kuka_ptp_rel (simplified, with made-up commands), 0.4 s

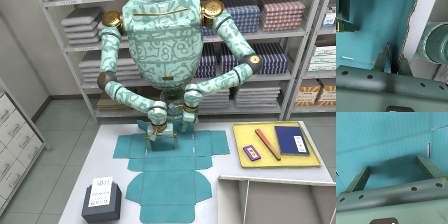R joints 63 9 -83 70 83 -94 90, 497 -25 16, 10 0 -100, 1 -100 0, 110. L joints 61 34 -85 104 88 -81 3, 400 73 41, 0 -27 -96, -100 -1 0, 25. Torso joints 381. Base. Camera 1160 119 827, -74 -11 -66, -4 99 -11

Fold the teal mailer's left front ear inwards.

R: PTP_REL {A1 0.36, A2 1.11, A3 0.82, A4 1.92, A5 0.69, A6 0.07, A7 0.33}
R: GRIP(110.0)
L: PTP_REL {A1 0.05, A2 0.03, A3 -0.10, A4 0.53, A5 -0.21, A6 -0.17, A7 0.75}
L: GRIP(7.8)
